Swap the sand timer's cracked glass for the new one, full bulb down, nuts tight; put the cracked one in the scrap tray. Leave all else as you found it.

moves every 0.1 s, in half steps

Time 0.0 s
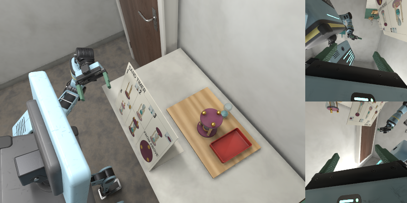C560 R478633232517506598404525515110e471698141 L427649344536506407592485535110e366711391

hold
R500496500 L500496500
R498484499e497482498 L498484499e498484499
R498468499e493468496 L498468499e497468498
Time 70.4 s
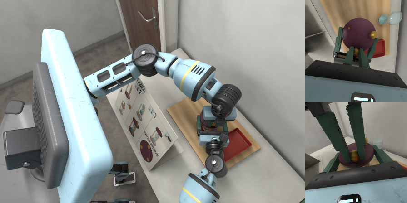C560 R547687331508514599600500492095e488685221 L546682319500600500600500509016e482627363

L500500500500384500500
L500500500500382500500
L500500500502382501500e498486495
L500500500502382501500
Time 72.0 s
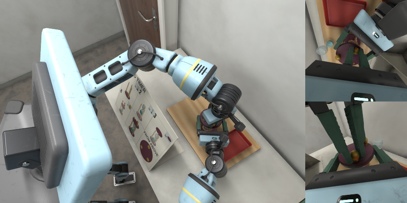C560 R547687330508514599600500491095e488685221 L546682319500600500408500460016e481617359

L500500500500432500500
L500498500
L500494500
hold
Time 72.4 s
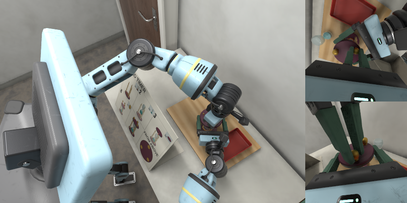C560 R547687331508514599600500491095e488685221 L546681319500600500424500435016e481615358

L500496500500500500500
L500498500
hold
hold
L499488502500506500500
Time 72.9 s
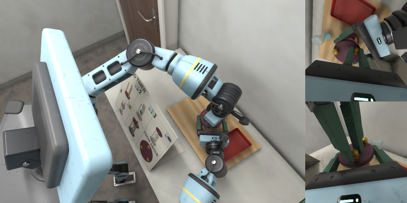C560 R547687331508514599600500491095e488685221 L546681319500600500424500435016e481615358

L495476509500516500500
L483472532500544500500
L468478558500574500500
L457486579498596499500
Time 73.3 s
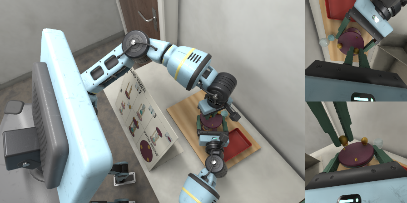C560 R547687331508514599600500491095e488685221 L541676328500600500404500473016e477613366

L451494590499608502500
L451500590499608502500
L453504586500608500500
L453508586500608500500
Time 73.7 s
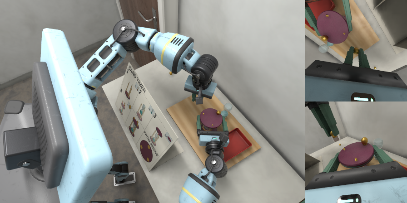C560 R547687331508514599600500491095e488685221 L530676347500600500415500552016e465616385

L451510585500608500500e446548573
L454512584500604500500e444554568
L457516583502600501500
L458516577501598503500
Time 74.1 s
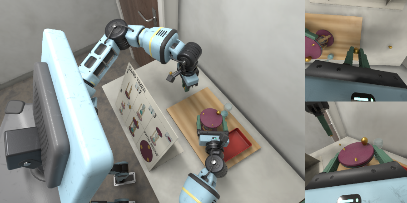C560 R547687331508514599600500491095e489685220 L520679366500600500476500597016e453625399

L456518576499598502500
L458522577500598500500
L460524574500596500500e440518532
L460526572499594502500
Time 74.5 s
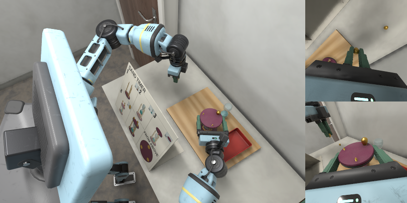C560 R547687331508514599600500491095e488685221 L511684382500600500547500588016e440631408

L461528570499594502500
L461534570500594500500
L462536568500594500500
L464540565500594500500
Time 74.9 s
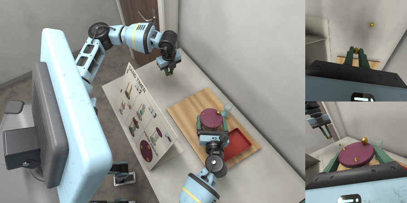C560 R547687331508514599600500491095e488685221 L502692398500600500593500536016e428637413

L467546564500594500500
L467556559499596502500
L471562552500596500500
L476570542500598500500
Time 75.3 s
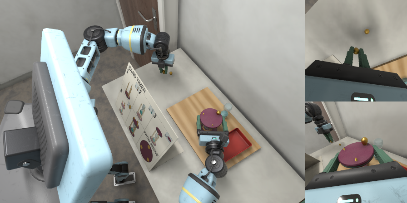C560 R547687331508514599600500491095e488685221 L496704410500600500594500465016e419642415

L484576530500594500500e492508503
L492564516500568500500
L497544505500534500500
L498524499
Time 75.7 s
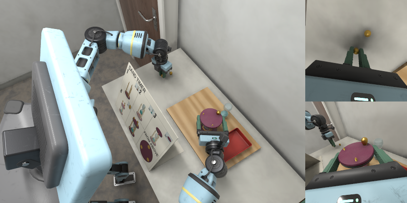C560 R547687331508514599600500491095e488685221 L494717413500600500571500430016e419643415

L500508500500502500500
hold
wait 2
L500502500
L500506500
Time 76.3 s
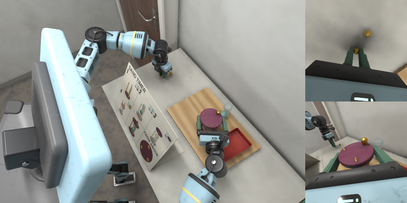C560 R547687331508514599600500491095e488685221 L494718413500600500571500430016e419643415

L500510500500502500500
L501510498
L501510498
L500508500
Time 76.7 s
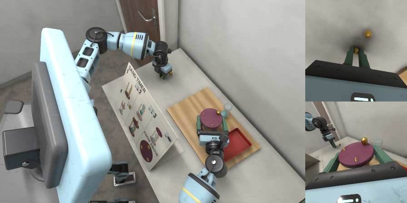C560 R547687331508514599600500491095e488685221 L494720413500600500570500429016e420644415

L500500500
hold
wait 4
L500500500500500500514
hold
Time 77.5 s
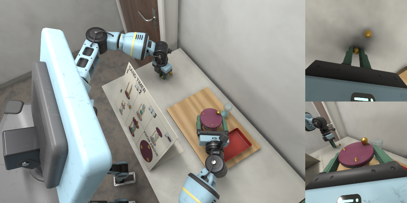C560 R547687331508514599600500491095e488685221 L494720413500600500570500429027e420644415

L499500502
hold
hold
L500492500
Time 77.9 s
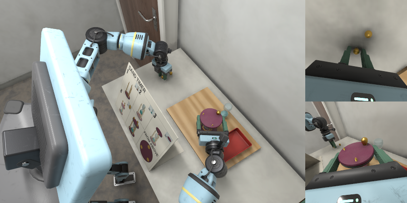C560 R547687331508514599600500491095e488685221 L494719413500600500570500429030e420644415

L500478500
L505454496498506499500
L511432488498512499500
L521422473500520500500
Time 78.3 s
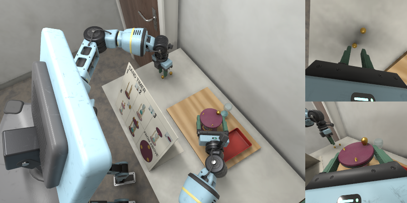C560 R547687331508514599600500491095e488685221 L496708411501600499566499425030e419643415

L533420454502524501500
L545428440502526501500
L552440430499526502500
L555448425499526502500e568468481
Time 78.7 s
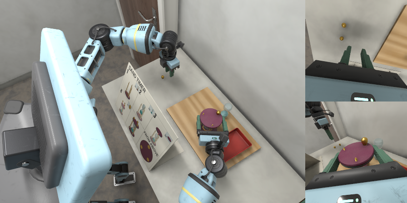C560 R547687331508514599600500491095e488685221 L506693398500600500550500413030e428639413

L558452424500526500500
L558458422500526500500
L559464420498526499500
L559468420498526499500
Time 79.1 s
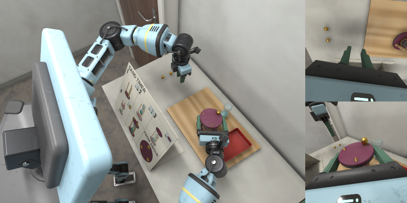C560 R547687331508514599600500491095e488685221 L519684380500600499531499405030e443632406

L560470419500526500500
L560474419500526500500
L561474417500526500500
L562476415500526500500e570478435
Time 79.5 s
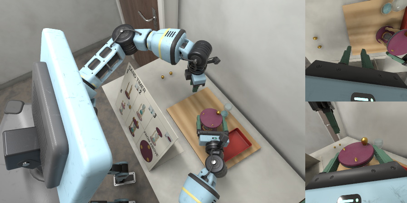C560 R547687331508514599600500491095e488685221 L532678362499600500511500401030e460629395

L563478418500526500500
L563480418498526499500
L562486415498526499500
L559488420501524498500
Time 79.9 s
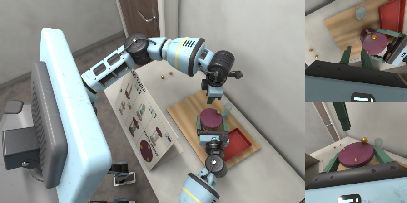C560 R547687331508514599600500491095e488685221 L544674345499600499494499400030e475626377

L553492428501522498500
L540496444501518498500
L526502464500512500500
L513504484
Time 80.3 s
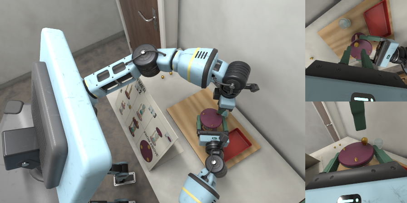C560 R547687331508514599600500491095e488685221 L554673332499600500480499402030e483626362

hold
hold
hold
hold
L502508501501500498500
